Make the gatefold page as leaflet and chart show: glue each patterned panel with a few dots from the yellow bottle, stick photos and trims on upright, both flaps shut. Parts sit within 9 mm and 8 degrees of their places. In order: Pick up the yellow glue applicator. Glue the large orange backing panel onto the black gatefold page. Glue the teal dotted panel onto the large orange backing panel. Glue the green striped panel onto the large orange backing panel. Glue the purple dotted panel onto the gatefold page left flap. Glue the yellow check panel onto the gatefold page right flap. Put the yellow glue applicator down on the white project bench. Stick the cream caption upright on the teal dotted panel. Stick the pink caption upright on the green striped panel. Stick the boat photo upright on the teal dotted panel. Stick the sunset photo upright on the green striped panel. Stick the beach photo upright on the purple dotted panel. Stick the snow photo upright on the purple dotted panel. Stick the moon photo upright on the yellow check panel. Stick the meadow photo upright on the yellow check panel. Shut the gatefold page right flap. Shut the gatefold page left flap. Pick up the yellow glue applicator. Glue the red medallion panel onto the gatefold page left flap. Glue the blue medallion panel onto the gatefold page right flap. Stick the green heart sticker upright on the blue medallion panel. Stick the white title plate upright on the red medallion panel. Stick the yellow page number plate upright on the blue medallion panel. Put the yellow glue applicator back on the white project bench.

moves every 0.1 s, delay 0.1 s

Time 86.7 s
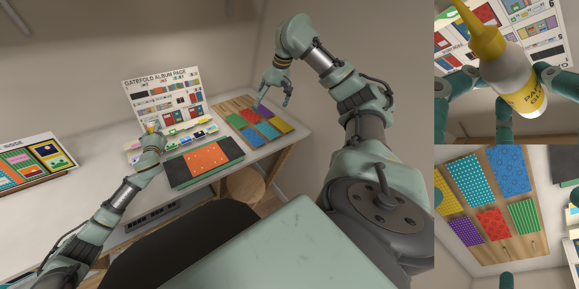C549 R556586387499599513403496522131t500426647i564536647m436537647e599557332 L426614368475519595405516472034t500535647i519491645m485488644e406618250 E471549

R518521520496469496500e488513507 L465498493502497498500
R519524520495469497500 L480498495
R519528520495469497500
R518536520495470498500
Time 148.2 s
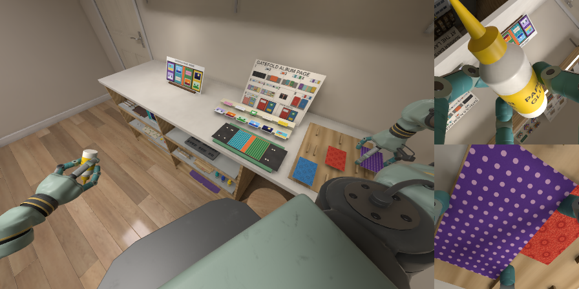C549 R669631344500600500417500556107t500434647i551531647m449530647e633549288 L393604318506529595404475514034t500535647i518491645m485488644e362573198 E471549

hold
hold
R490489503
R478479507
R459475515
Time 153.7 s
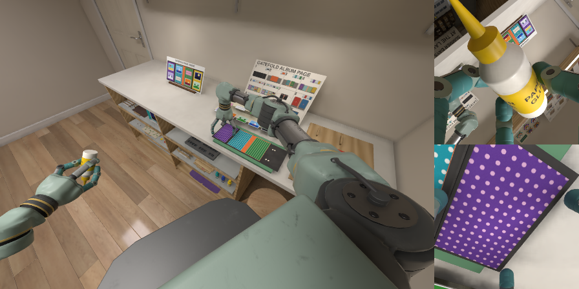C549 R511645405501600501420500560124t500430647i560535647m440535647e549575346 L394605317506529595404475513034t500535647i519491645m485488644e363573197 E471549

hold
R501497498
R501492498
R501486498
R501478499
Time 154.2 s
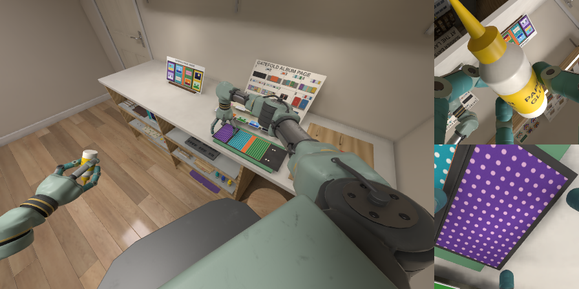C549 R511642405501600501420500560124t500430646i561535647m439535647e550574346 L394605317506529595404475513034t500535647i519491645m485488644e363573197 E471549

R500472498
R501467498
R501467498
R501477499
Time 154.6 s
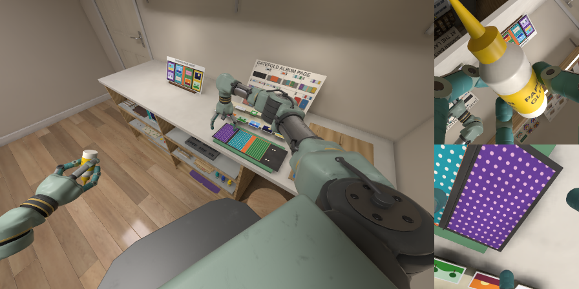C549 R511632405501600501420500560124t500430646i561535647m439535647e553569347 L394605317506529595404475513034t500535647i519491645m485488644e363573197 E471549

R500488499
hold
hold
hold
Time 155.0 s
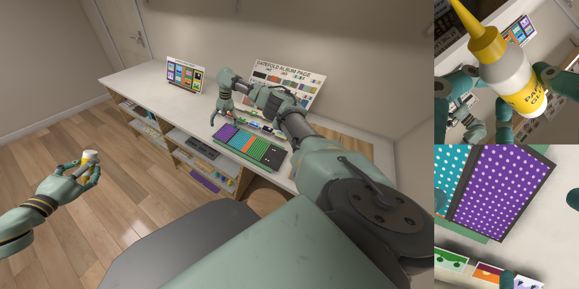C549 R511630405501600501420500560124t500430646i561535647m439535647e553567348 L394605317506529595404475513034t500535647i519491645m485488644e363574197 E471549

R501483498
R501465497
R502443495
R504433490
R506428480e516459501 Le500501503
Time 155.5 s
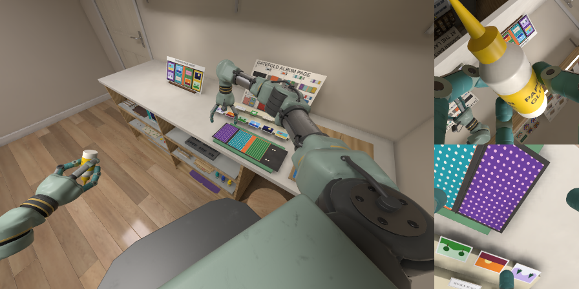C549 R511616404500600501420500560124t500430646i561535647m439535647e556559348 L394605317506529595404475514034t500535647i519491645m485488644e363573197 E471549

R508433469
R511454456
R513478448
R513499451
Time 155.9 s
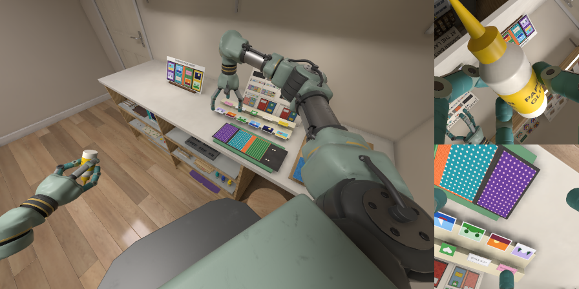C549 R515595390501600502420500560124t500430646i561535647m439535647e570548346 L394604317506529595404475514034t500535647i519491645m485488644e363573197 E471549

R510508463
R506509479
R502505491
hold
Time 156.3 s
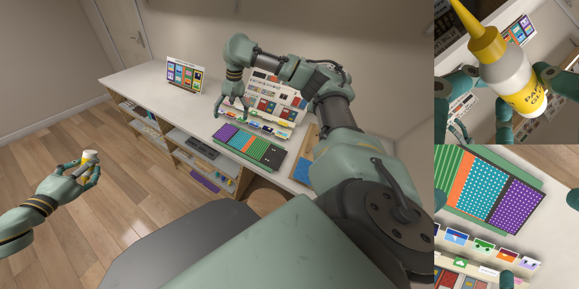C549 R517597381501600501420500560124t500430646i561535647m439535647e577548344 L394604317506529595404475513034t500535647i519491645m485488644e363573197 E471549

hold
hold
hold
R501493499e496496501 L501493499e500496502
R501485499e496488501 L501486499e500488502
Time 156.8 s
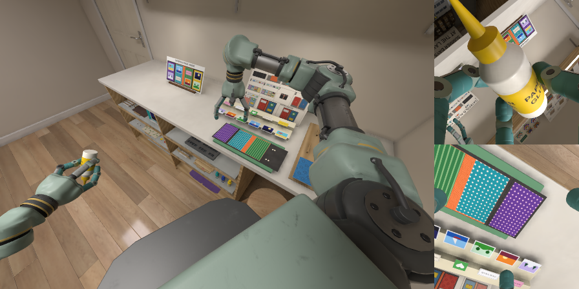C549 R517597381501600501420500560124t500430646i561535647m439535647e577548344 L394604317506529595404475513034t500535647i519491645m485488644e363573197 E471549

R500475499e496479501 L500475499e500478502
R500470498e496473501 L500469499e499472502
R501469498e496472501 L501468499e499472502
R501472499e496474501 L501472499e500474503
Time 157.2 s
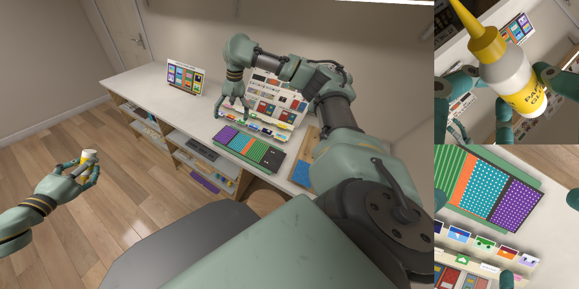C549 R517596381500600501420500560124t500430646i561535647m439535647e577546344 L394603317506529595404475513034t500535647i519491645m485488644e363571197 E471549

R501473499e496475501 L501474499e500475502
R501477499e496478501 L501477499e501477502
R501485499e497484501 L501485499e501484502
hold
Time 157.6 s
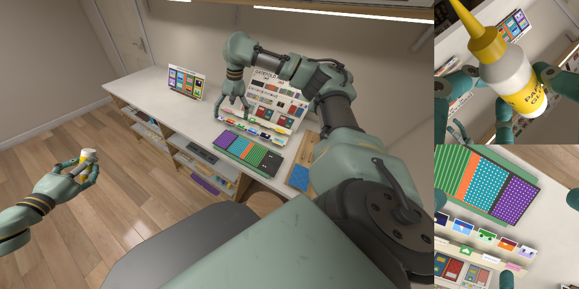C549 R517596381501600501420500560124t500430646i561535647m439535647e577547344 L394603317506529595404475513034t500535647i519491645m485488644e363572197 E471549

hold
hold
hold
hold
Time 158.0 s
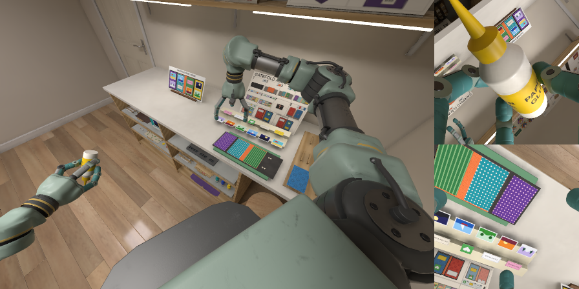C549 R517598381501600500420500560124t500430646i561535647m439535647e577549344 L394605317506530595404475514034t500535647i519491645m485488644e363574197 E471549

hold
B502502496
B510507485
B521514469
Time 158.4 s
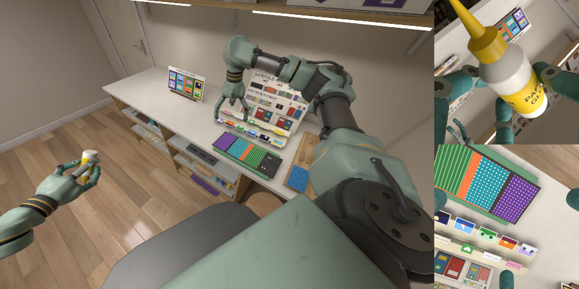C549 R516597381500600501420500560124t500430646i561535647m439535647e574549346 L393604318506529595404474513034t500535647i519491645m485488644e363574196 E471549

B531522454
B540527441
B546531433
B549532428
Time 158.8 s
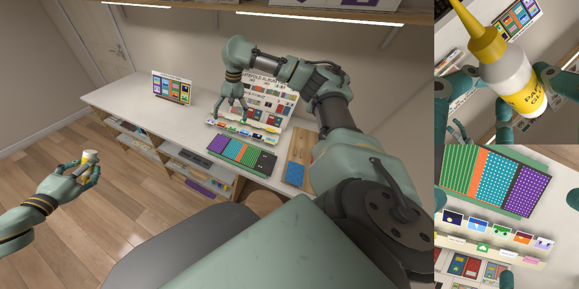C549 R516598382501600501420500560124t500430646i561535647m439535647e575549345 L393605318506529595404475513034t500535647i519491645m485488644e363574199 E471549

B549532428
L505496497 B546529432
B540526441
B531521454
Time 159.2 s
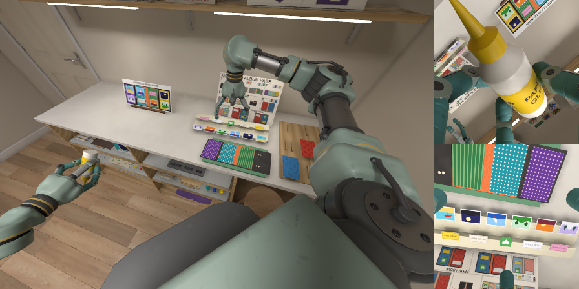C549 R518598381501600500420500560124t500430646i561535647m439535647e579549344 L395605317506530595404475514034t500535647i519491645m485488644e365574197 E471549

B521515468
B510507484
B505502493
B508502492
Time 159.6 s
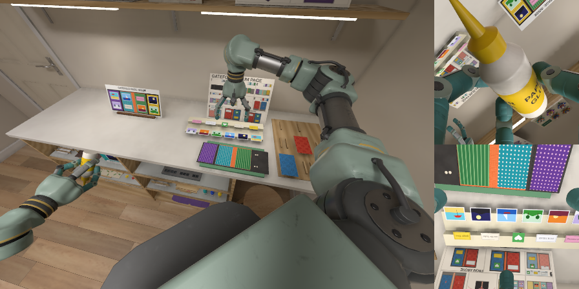C549 R518597380501600501420500560124t500430646i561535647m439535647e579548343 L395605316506529595404475514034t500535647i519491645m485488644e365573196 E471549

B517506484
B527509475
B535511468
R493501504499499499500 B541512462
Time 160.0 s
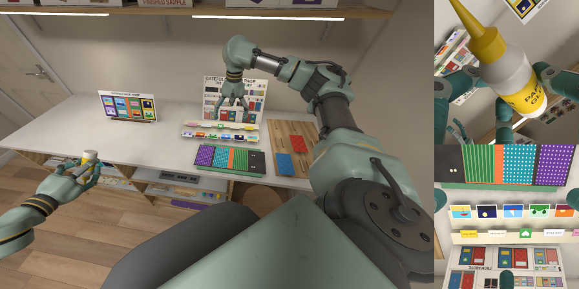C549 R516597382500600501420500560124t500430646i561535647m439535647e574549346 L393604318506529595404475513034t500535647i519491645m485488644e362574200 E471549

B545514458
B549514454
R505497496 B551514452
B551514451
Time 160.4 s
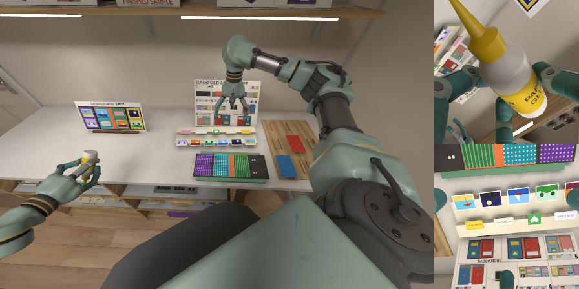C549 R517597381501600500420501559124t500430646i561535647m439535647e577548345 L394605317506529595404475514034t500535647i519491645m485488644e364574198 E471549

B550515452
B549514454
B546513457
B540512462
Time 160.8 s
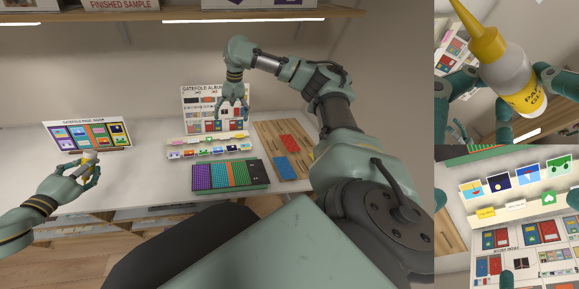C549 R517597381501600500420501559124t500430646i561535647m439535647e577548344 L394605317506530595404475514034t500535647i519491645m485488644e364574197 E471549

B534511468
B527509475
B519506481
B510503489
